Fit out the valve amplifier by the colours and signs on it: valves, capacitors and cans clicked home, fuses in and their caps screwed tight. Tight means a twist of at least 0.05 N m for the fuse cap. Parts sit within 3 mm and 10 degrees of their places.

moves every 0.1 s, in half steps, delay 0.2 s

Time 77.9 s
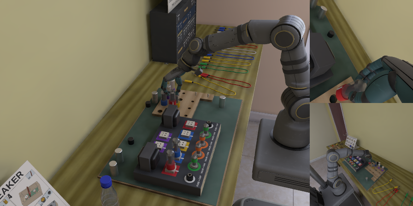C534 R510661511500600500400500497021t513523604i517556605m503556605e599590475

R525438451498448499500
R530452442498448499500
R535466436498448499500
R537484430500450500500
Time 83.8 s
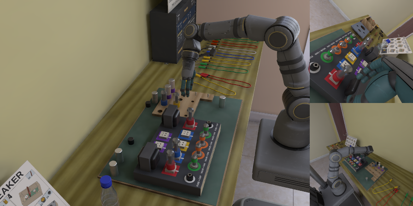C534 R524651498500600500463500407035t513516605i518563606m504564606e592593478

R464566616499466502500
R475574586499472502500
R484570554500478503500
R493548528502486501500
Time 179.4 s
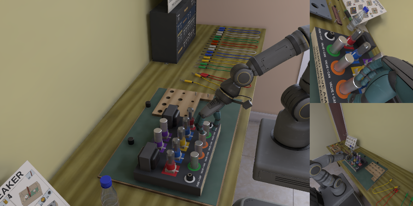C534 R537665454497600499403496475028t513519604i518559605m504559604e634588472

R500458503
R499416502i499503501e526508503
R499404502i500499500m500499500e527508505
R500428503i500498499m500498499e519504505
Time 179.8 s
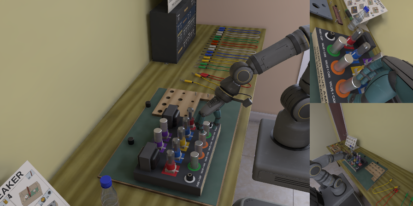C534 R538663454499600500403499475031t513519604i517562606m504563606e635589471

Re507502501
hold
hold
Rm500499500
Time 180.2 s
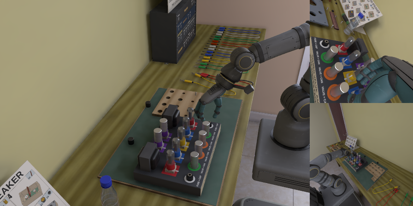C534 R538652454500600500403500475030t513519604i517561605m504561606e639590472

hold
Rt500499500i500501500m500499499
Rt500493501i500508501m500492495
Rt500483501i498518501m500483482
Rt500475499i496524499m501478467
Rt500477498i496521497m502484463
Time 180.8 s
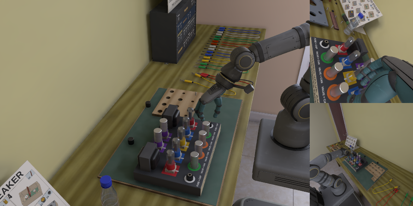C534 R538652454500600500403500475032t513515605i517565606m504556603e639590472

Rm501493475
Rm500498491
Rm500500496
hold
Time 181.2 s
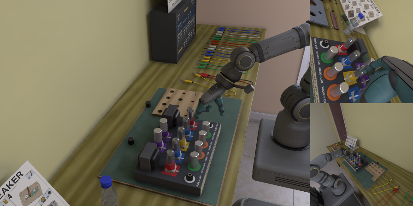C534 R538652454500600500403500475059t512491604i513588604m505536565e639590472

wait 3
R499500504i500498501
R496496520t500506501i499489498
R493494543t501509499i500483490
R487494578t500512495i500485489
R485496609t500513488i501490489
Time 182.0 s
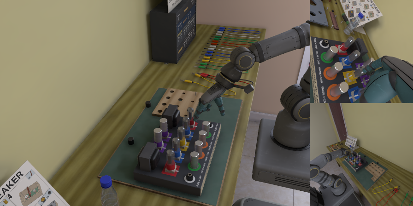C534 R538652455500600500403500475058t512491604i513586605m505537562e639590472

R483498634t500512488i501490495
R485500646t501511491i501490498
R491504651500500500500t501511495i501491499
R497508654t501510498
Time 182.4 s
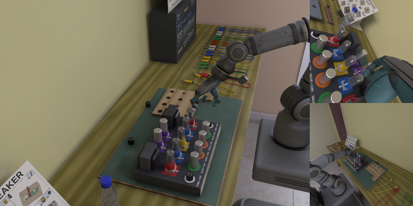C534 R536651469500600500403500475032t513507595i513567592m505537562e637589474

R506514653t501511499i501495499
R514520652i500495500
R525528648t500506500i500495500
R533536645t499497500i500498500
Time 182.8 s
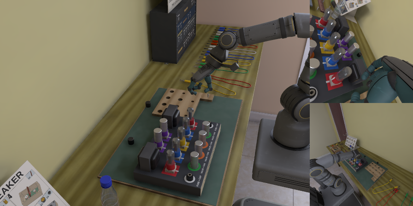C534 R535652492500600499403500475016t514519590i514558591m505537562e631588476

R540544640t500498499i501496498m500500498
R545552636t500499500i500499500m500500501
R548562630t501503500m500500501
R550574622t501504500
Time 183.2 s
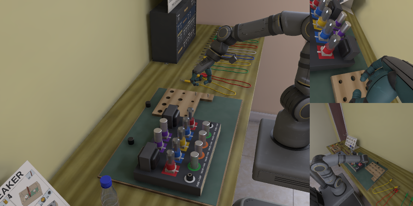C534 R539657515500600499403500475011t514521590i515554591m505536562e620587477

R546590608t500501500i500498500m500501500
R540602590t500501500i500500501
R529600563i500498500
R518586538t500501500i500501500
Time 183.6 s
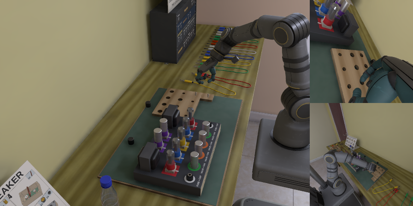C534 R547668534500600499403500475008t515524590i515553591m505536562e599590478

R509558518
hold
Rm500499500
hold
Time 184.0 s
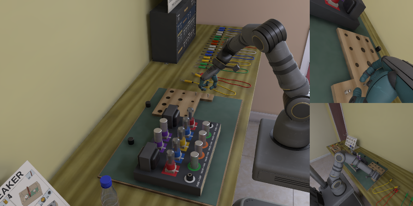C534 R550682542500600500403500475008t515525590i515553592m505537562e587596485

hold
R500500500
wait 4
R500500500
hold
hold
R500510500
R501520498t500502500i500497500
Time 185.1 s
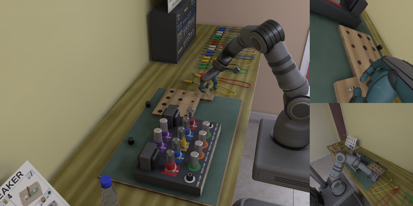C534 R551683542500600500403500475007t515525590i515554592m505536562e587597486

R503530500t500504500i500495500
R503530500
R502522501t500503500i501495500
R500514500i501495500
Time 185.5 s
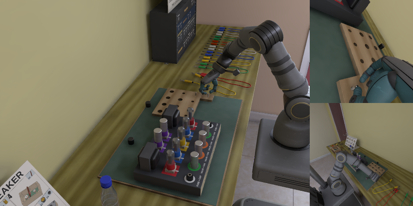C534 R551686542500600500403500475003t515527590i515551592m505536562e586598487

R500506500t500502500i501495500
Rt500503500i501495499
Rt500499500i500499500
Rt500501499i500498499m500500499
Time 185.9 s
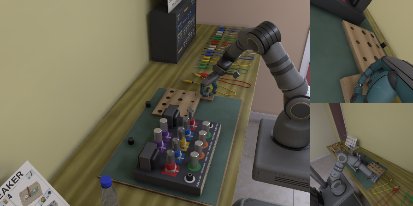C534 R551689542500600500403500475000t515530590i516546592m505536562e585599488

Rt500502498i500498498m500500498
Rt500504498i500497498m500500497
hold
Rm500500497
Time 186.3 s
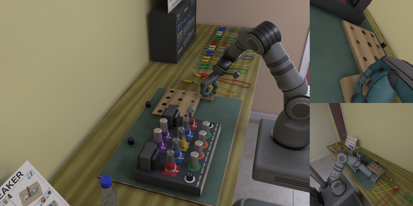C534 R551689542500600500403500475000t515530590i516545592m505536561e585599488

hold
R500494500m500500498
R499490502m500501498
R499486502
R500480500
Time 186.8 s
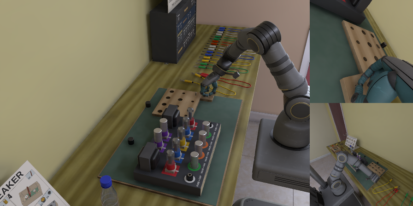C534 R551689542500600500403500475000t514530590i516545592m505536557e585599488

R500468500e509490486
R499452494
R495432472500498500500
R492420444500496500500
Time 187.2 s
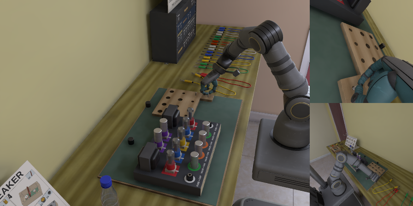C534 R551686542500600500403500475000t514530590i516545592m505537556e586598487

R486420413
R484430391500496500500
R483446377498494499500
R482458368
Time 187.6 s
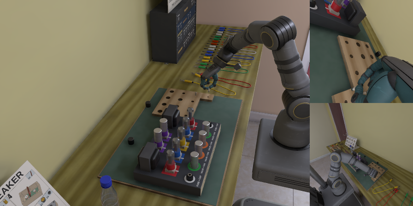C534 R550675536500600500404500474000t514530590i516545592m505537556e596591480

R480468364497494500500
R479474363499494502500
R478482360
R478490360500494500500
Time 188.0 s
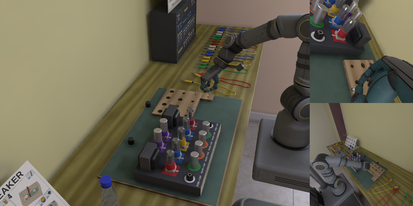C534 R547667515501600500404501471000t514530590i516545592m505537556e622587477

R479502363
R481514373500494500500
R486528400
R492536431
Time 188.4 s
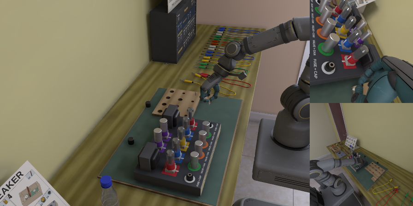C534 R543665491500600500405500468000t514530590i516545592m505537556e635589476

R495530462
Rt501502500i501497499
hold
hold
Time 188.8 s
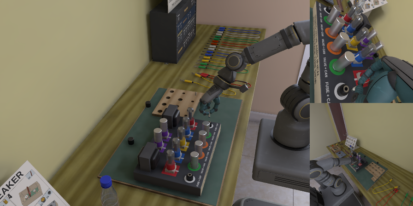C534 R542670480500600501406500467000t514530590i516545592m505537556e634589476

hold
R499508502
R500516500
R500522500
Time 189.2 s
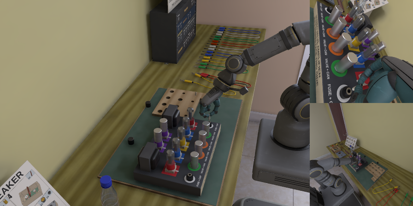C534 R542671479500600500406500467000t515530590i516545592m505537556e634588476

R500522500
R499516502
hold
hold
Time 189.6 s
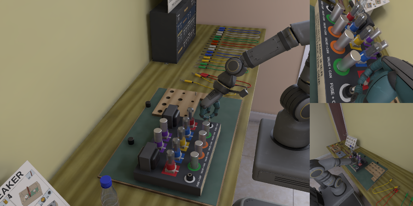C534 R542673479500600500406500467000t515530590i516545592m505537556e632588477

hold
hold
R500498500
R500494500
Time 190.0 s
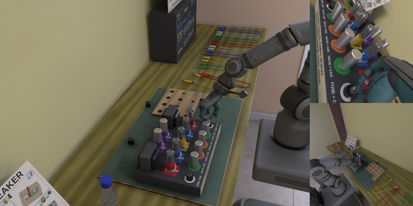C534 R542674479500600500406500467000t515530590i516544592m505537556e632588477

R499492502
R497496503
R497504503
R499512502
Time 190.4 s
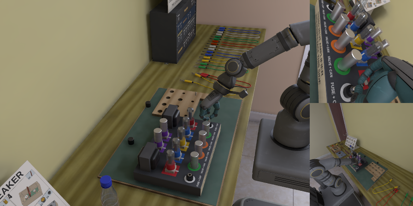C534 R542674479500600500406500467000t515530590i516544592m505537556e632588477

R499512502
hold
R499504502t501503499i500497499
hold
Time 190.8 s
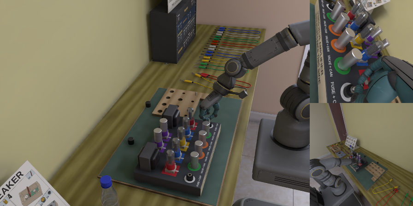C534 R542675479500600500406500467000t515530590i516544592m505537556e631588477

hold
hold
R500504500
R500508500
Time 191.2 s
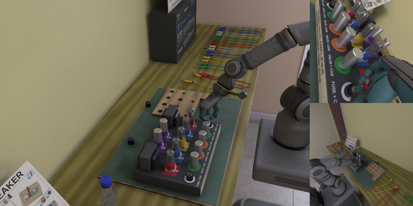C534 R542675479500600500406500467000t515530591i516544592m505537556e631588477

R502512501
R502512501
R502510501
hold
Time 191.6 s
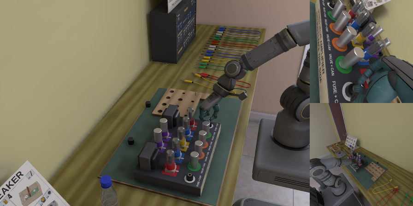C534 R542676479500600500406500467000t515530591i516544592m505537556e630588477

hold
hold
hold
Rt500502499i500498499
